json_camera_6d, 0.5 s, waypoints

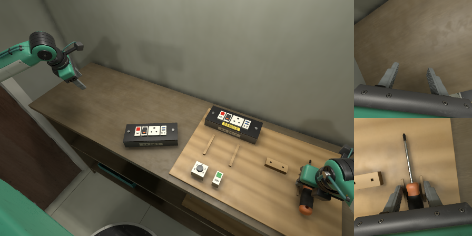R 415 216 591, 19 44 88, 87 34 -36, 46. L -417 -161 811, 11 35 93, 44 82 -36, 61. Base. Camera 635, -4 -65 -76
{"right": {"position": [0.415, 0.216, 0.591], "rotation": [0.461, -0.827, 0.321, 0.867, 0.344, -0.361], "gripper": 0.046}, "left": {"position": [-0.417, -0.161, 0.811], "rotation": [0.890, -0.450, 0.069, 0.443, 0.819, -0.364], "gripper": 0.061}, "base": [0.000, 0.000, 0.000]}

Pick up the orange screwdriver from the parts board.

{"right": {"position": [0.414, 0.208, 0.583], "rotation": [0.461, -0.827, 0.321, 0.867, 0.344, -0.361], "gripper": 0.014}, "left": {"position": [-0.407, -0.158, 0.802], "rotation": [0.884, -0.461, 0.074, 0.452, 0.808, -0.377], "gripper": 0.061}, "base": [0.000, 0.000, 0.000]}
